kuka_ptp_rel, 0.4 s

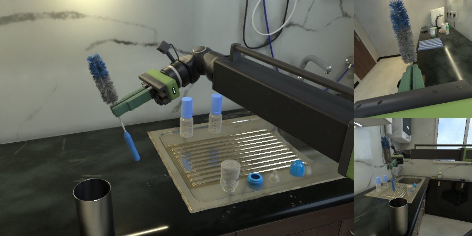R joints -56 342 72 -92 91, 326 842 299, -81 50 -31, 53 85 -3, 4. Torso joints 718. Camera -302 376 667, 80 39 -45, 44 -90 0

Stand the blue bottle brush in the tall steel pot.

PTP_REL {A1 -4.47, A2 -33.0, A3 6.01, A4 3.08, A5 -0.41}
GRIP(4.6)
